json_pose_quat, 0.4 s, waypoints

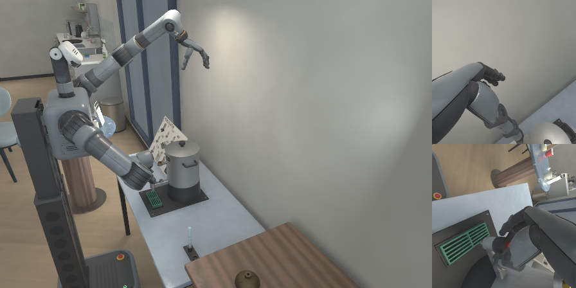R 378 14 158, 46 4 -89, -42 89 -18, 38, tips 17 19 124, 26 74 125, 6 74 124, -13 40 65. L 632 -24 779, 0 0 -100, -100 0 0, 96, tips 17 13 122, 29 -106 123, 6 -107 125, -18 -107 121. Base. Camera 174 -1391 1115, 34 82 -46, 93 -38 2
{"right": {"position": [0.378, 0.014, 0.158], "rotation": [0.234, -0.232, 0.943, -0.038], "gripper": 0.038, "thumb": [0.017, 0.019, 0.124], "index": [0.026, 0.074, 0.125], "middle": [0.006, 0.074, 0.124], "ring": [-0.013, 0.040, 0.065]}, "left": {"position": [0.632, -0.024, 0.779], "rotation": [0.000, 0.707, -0.707, 0.001], "gripper": 0.096, "thumb": [0.017, 0.013, 0.122], "index": [0.029, -0.106, 0.123], "middle": [0.006, -0.107, 0.125], "ring": [-0.018, -0.107, 0.121]}, "base": [0.000, 0.000, 0.000]}

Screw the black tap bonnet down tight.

{"right": {"position": [0.380, 0.012, 0.158], "rotation": [0.232, -0.496, 0.836, 0.028], "gripper": 0.037, "thumb": [0.017, 0.020, 0.124], "index": [0.026, 0.072, 0.125], "middle": [0.006, 0.073, 0.124], "ring": [-0.013, 0.040, 0.066]}}
